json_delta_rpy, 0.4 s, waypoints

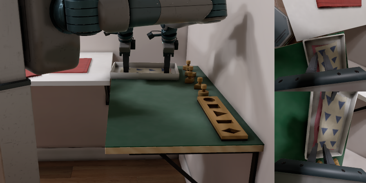R 663 5 37, 24 27 -93, 62 70 36, 22. L 517 135 36, 24 27 -93, 63 69 36, 22. Base. Camera -432 -1085 466, 60 72 -33, 77 -64 1

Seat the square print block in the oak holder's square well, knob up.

{"right": {"position": {"x": -27.2, "y": -31.1, "z": 46.5}, "rotation": {"roll": 0.0, "pitch": -0.1, "yaw": 0.0}}, "left": {"position": {"x": -28.1, "y": -31.1, "z": 47.6}, "rotation": {"roll": 0.0, "pitch": -0.1, "yaw": 0.0}}}
